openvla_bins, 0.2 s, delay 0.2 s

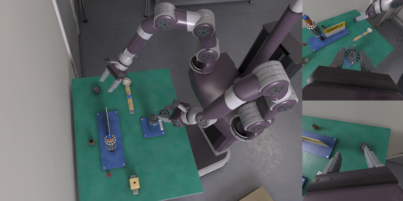R -232 -83 1345, -60 70 38, -60 -71 37, 70. L 58 55 1139, -67 -4 74, 54 -71 45, 47. Base. Camera 1225, 8 -50 -86

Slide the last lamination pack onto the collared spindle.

113 126 136 128 131 132 190 127 128 129 128 128 128 100 128 128 128
